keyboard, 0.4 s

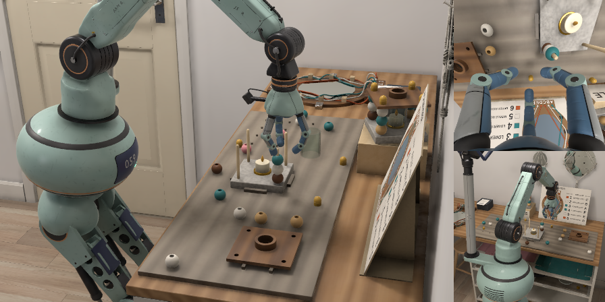R 115 698 1535, -1 100 0, 78 1 63, 44, tips 0 -30 147, 26 15 147, -26 14 146. Base. Camera 1640, -1 42 91, 100 3 0

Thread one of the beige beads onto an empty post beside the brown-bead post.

> d14 f36 s78 q2 x1
